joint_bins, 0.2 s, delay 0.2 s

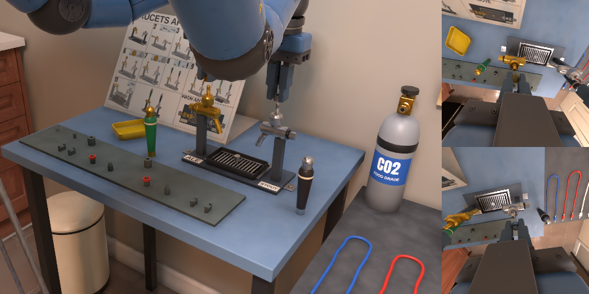R joints -13 37 69 0 -105 12, 630 -93 1052, 0 0 -100, 0 -100 0, 14. L joints -14 38 67 0 -105 14, 632 77 1055, 0 0 -100, 0 -100 0, 14. Torso joints 831. Base. Camera -143 -435 1360, 76 46 -46, 54 -84 4

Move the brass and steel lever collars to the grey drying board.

129 108 139 128 137 127 1 122 112 134 128 138 134 1 128 128 128 128
